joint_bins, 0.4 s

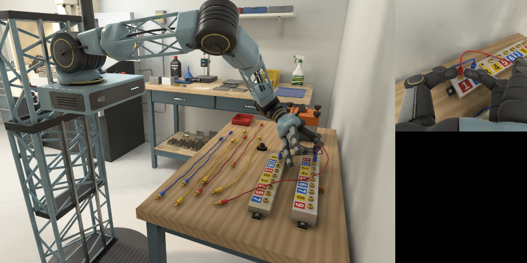R joints 4 78 50 91 50 -89 45, 874 200 954, 72 -52 -46, -59 -80 -1, 11, tips 0 -19 158, 30 117 164, 0 15 159, -30 112 167. Torso joints 650. Base. Camera 775 -762 1350, -32 88 -35, 94 34 0

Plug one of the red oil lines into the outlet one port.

130 124 130 128 130 129 124 34 128 128 128 128 129 127 128 127 128 128 132 125 128 128 128 128
